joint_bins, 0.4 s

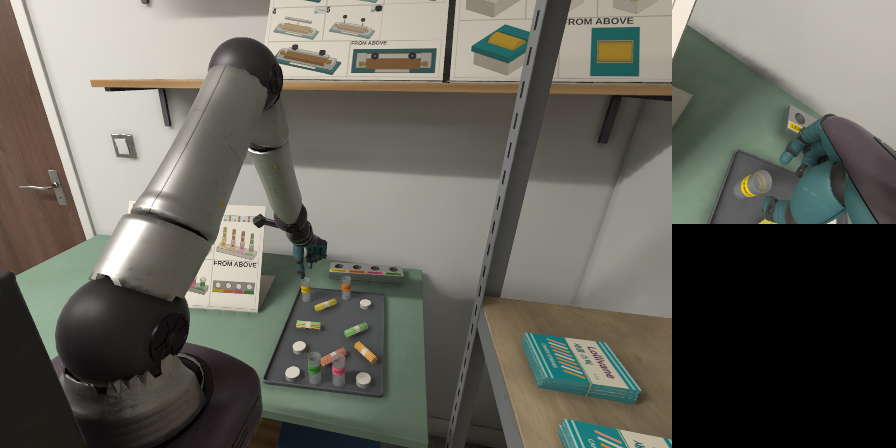R joints 5 48 7 99 63 -7 -63, 629 3 112, -1 0 -100, 100 -9 -1, 23, tips 15 20 124, 15 74 125, 6 44 74, -10 40 66, -21 39 60. Torso joints 782. Base. Camera -158 -270 612, 89 21 -40, 23 -97 1

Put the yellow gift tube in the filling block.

130 130 131 127 125 126 130 62 128 128 128 128 128 128 128 128 128 128 128 128 128 128 128 128 128 128 128
